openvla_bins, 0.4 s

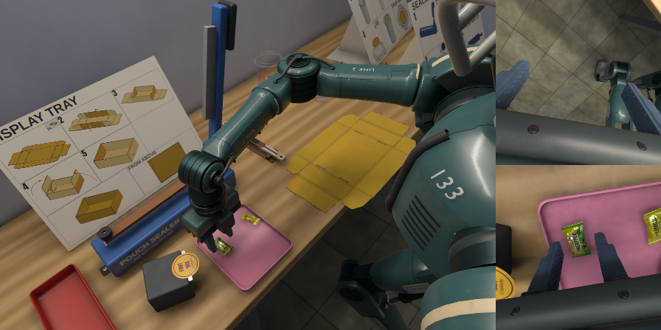R -60 158 693, 9 70 71, 66 -57 49, 38. L -71 343 321, 10 70 71, 30 -70 65, 110. Base. Camera 630, -9 -70 -71

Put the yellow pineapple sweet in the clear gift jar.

129 135 133 129 126 125 89 128 128 128 128 128 128 255 128 128 128
